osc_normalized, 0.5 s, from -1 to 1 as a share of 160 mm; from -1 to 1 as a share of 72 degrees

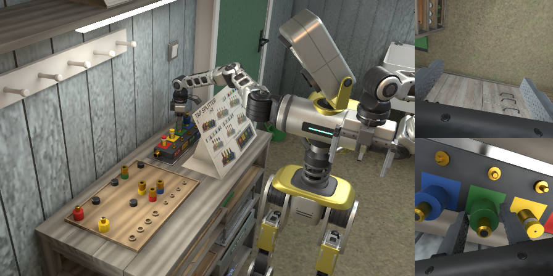R -216 -677 901, 0 0 -100, 88 47 0, 45. L 381 135 1311, 0 0 -100, 0 100 0, 110. Base. Camera 1304 151 1857, -79 -35 -51, -44 90 6

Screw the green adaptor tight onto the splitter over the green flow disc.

[0.000, 0.000, -0.001, 0.001, -0.001, 0.780, 0.18, 0.000, 0.000, 0.000, 0.000, 0.000, 0.000, -1.00, 0.000, 0.000, 0.000]
